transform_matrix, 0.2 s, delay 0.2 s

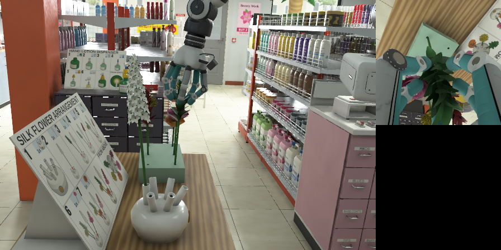R 595 40 264, 17 10 -98, 98 -1 17, 42, tips 0 -30 146, 28 -8 147, 17 23 146, -17 23 146, -30 -9 146. Base. Camera 279 984 467, 28 -92 -28, -95 -31 4
matrix: -0.009 0.985 0.173 0.595 0.995 -0.008 0.096 0.040 0.096 0.173 -0.980 0.264; gripper: 0.042; thumb: 0.000 -0.030 0.146; index: 0.028 -0.008 0.147; middle: 0.017 0.023 0.146; ring: -0.017 0.023 0.146; little: -0.030 -0.009 0.146
base: 0.000 0.000 0.000

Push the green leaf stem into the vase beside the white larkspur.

matrix: -0.026 0.985 0.168 0.581 0.997 0.014 0.073 0.079 0.070 0.169 -0.983 0.321; gripper: 0.028; thumb: 0.000 -0.017 0.141; index: 0.008 -0.004 0.138; middle: 0.007 0.009 0.138; ring: -0.007 0.010 0.138; little: -0.010 -0.005 0.138
